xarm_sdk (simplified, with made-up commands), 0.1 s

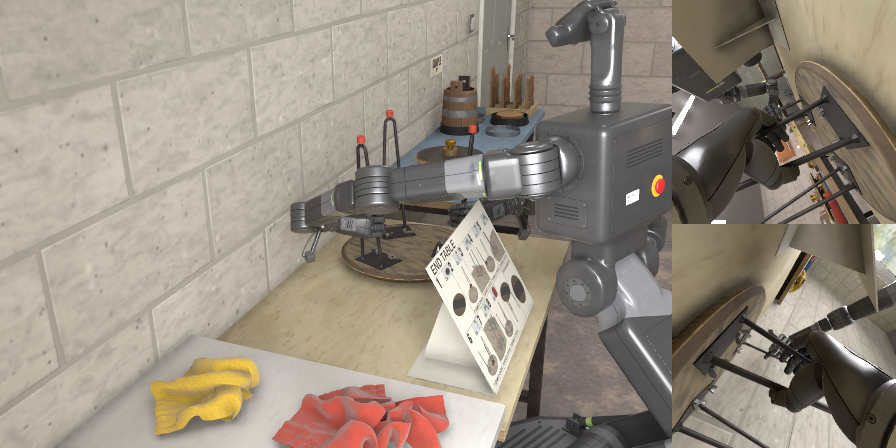R 443 -16 128, 89 45 -11, -45 89 -1, 34, tips 16 17 123, 21 74 124, 4 59 122, -12 66 122, -27 87 110. L 549 189 126, 35 -89 -29, 94 35 5, 33, tips 15 -14 124, 19 -68 124, 5 -55 121, -12 -61 121, -28 -68 108. Base. Camera -726 1328 818, 73 -58 -37, -63 -77 -4
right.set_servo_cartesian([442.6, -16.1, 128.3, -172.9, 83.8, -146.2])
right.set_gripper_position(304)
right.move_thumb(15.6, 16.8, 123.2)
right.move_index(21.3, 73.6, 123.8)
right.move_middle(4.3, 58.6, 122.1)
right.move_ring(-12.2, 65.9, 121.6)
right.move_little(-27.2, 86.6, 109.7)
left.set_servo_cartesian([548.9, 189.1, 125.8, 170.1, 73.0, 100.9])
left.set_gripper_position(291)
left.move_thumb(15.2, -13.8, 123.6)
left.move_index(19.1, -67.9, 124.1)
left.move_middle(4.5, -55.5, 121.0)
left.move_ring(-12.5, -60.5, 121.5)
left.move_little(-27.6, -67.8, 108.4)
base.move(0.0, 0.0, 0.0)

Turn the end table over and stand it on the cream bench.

right.set_servo_cartesian([445.6, -21.0, 139.7, -186.1, 82.1, -158.5])
right.set_gripper_position(168)
right.move_thumb(17.9, 51.8, 114.1)
right.move_index(20.6, 50.2, 118.1)
right.move_middle(4.4, 56.8, 121.3)
right.move_ring(-12.3, 66.4, 121.6)
right.move_little(-28.0, 83.6, 110.5)
left.set_servo_cartesian([548.3, 186.1, 137.1, 178.4, 71.1, 108.0])
left.set_gripper_position(155)
left.move_thumb(18.2, -55.3, 110.8)
left.move_index(19.6, -44.4, 117.8)
left.move_middle(4.1, -55.2, 120.5)
left.move_ring(-12.5, -60.4, 121.5)
left.move_little(-27.6, -65.8, 108.4)
base.move(-0.1, 0.0, 0.0)
